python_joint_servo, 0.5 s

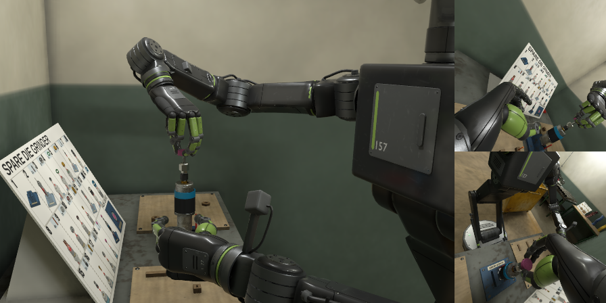R joints 82 53 -61 83 121 -107 -77, 437 -264 229, -1 1 -100, -48 88 1, 19, tips 16 27 124, 24 62 125, 6 61 125, -10 41 57, -22 41 51. L joints 37 34 -52 96 123 -19 17, 499 -25 162, -18 -98 0, -98 18 0, 25, tips 15 -19 124, 15 -74 125, 7 -43 74, -10 -40 66, -21 -39 59. Torso joints 444. Base. Camera 651 617 415, -33 -92 -20, -94 33 2
right.servo_j([1.425, 0.917, -1.070, 1.449, 2.118, -1.870, -1.349])
right.gripper.move(0.019)
right.move_thumb(0.016, 0.027, 0.124)
right.move_index(0.024, 0.062, 0.125)
right.move_middle(0.006, 0.061, 0.125)
right.move_ring(-0.010, 0.041, 0.057)
right.move_little(-0.022, 0.041, 0.051)
left.servo_j([0.651, 0.596, -0.908, 1.683, 2.154, -0.327, 0.290])
left.gripper.move(0.025)
left.move_thumb(0.015, -0.019, 0.124)
left.move_index(0.015, -0.074, 0.125)
left.move_middle(0.007, -0.043, 0.074)
left.move_ring(-0.010, -0.040, 0.066)
left.move_little(-0.021, -0.039, 0.059)
torso.move(0.444)
base.move(0.000, 0.000, 0.000)

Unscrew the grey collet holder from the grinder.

right.servo_j([1.421, 0.912, -1.074, 1.450, 2.110, -1.881, -1.365])
right.gripper.move(0.041)
right.move_thumb(0.015, 0.018, 0.124)
right.move_index(0.024, 0.073, 0.125)
right.move_middle(0.006, 0.073, 0.125)
right.move_ring(-0.010, 0.040, 0.061)
right.move_little(-0.022, 0.040, 0.055)
left.servo_j([0.650, 0.598, -0.908, 1.685, 2.154, -0.327, 0.290])
left.gripper.move(0.024)
left.move_index(0.015, -0.075, 0.126)
